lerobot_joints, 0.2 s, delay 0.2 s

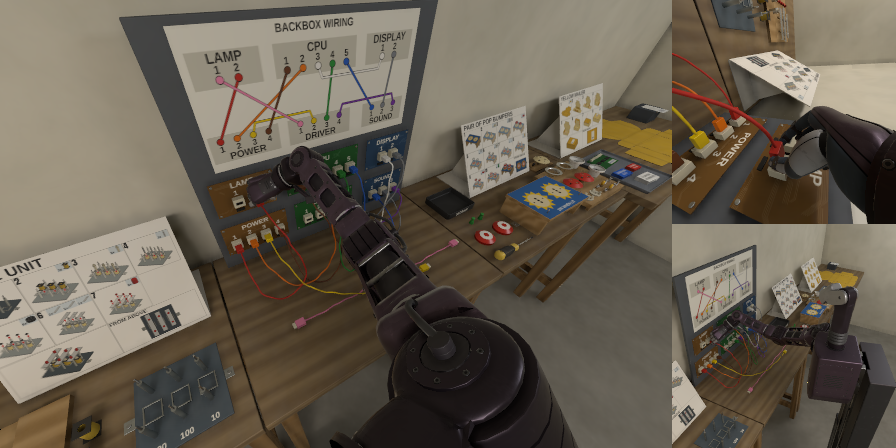R joints 48 37 -9 55 73 -69 -109, 653 -350 1118, 66 -15 -73, 22 98 0, 7, tips 14 26 104, 15 53 105, 5 38 52, -8 36 47, -18 35 43. Torso joints 851. Base. Head -47 43. Camera 106 -64 1578, 49 -54 -68, -74 -68 0
{"j1.pos": 48.4, "j2.pos": 36.6, "j3.pos": -9.5, "j4.pos": 55.4, "j5.pos": 72.9, "j6.pos": -68.5, "j7.pos": -108.7, "grip.pos": 8, "thumb_x.pos": 13.8, "thumb_y.pos": 26.3, "thumb_z.pos": 104.4, "index_x.pos": 15.5, "index_y.pos": 52.7, "index_z.pos": 105.2, "middle_x.pos": 5.4, "middle_y.pos": 38.3, "middle_z.pos": 52.2, "ring_x.pos": -8.4, "ring_y.pos": 35.9, "ring_z.pos": 46.6, "little_x.pos": -18.1, "little_y.pos": 34.8, "little_z.pos": 42.5, "t1.pos": 851.2, "forward.pos": 0.0, "left.pos": 0.0, "turn_left.pos": 0.0, "pan.pos": -47.4, "tilt.pos": 43.1}

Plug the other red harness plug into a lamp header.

{"j1.pos": 48.0, "j2.pos": 36.1, "j3.pos": -8.8, "j4.pos": 54.6, "j5.pos": 73.7, "j6.pos": -66.9, "j7.pos": -111.9, "grip.pos": 0, "thumb_x.pos": 17.9, "thumb_y.pos": 63.6, "thumb_z.pos": 83.3, "index_x.pos": 20.4, "index_y.pos": 17.8, "index_z.pos": 83.2, "middle_x.pos": 5.4, "middle_y.pos": 38.4, "middle_z.pos": 52.2, "ring_x.pos": -9.0, "ring_y.pos": 35.6, "ring_z.pos": 46.8, "little_x.pos": -17.8, "little_y.pos": 34.8, "little_z.pos": 42.6, "t1.pos": 851.3, "forward.pos": 0.1, "left.pos": 0.1, "turn_left.pos": 0.0, "pan.pos": -47.6, "tilt.pos": 43.1}
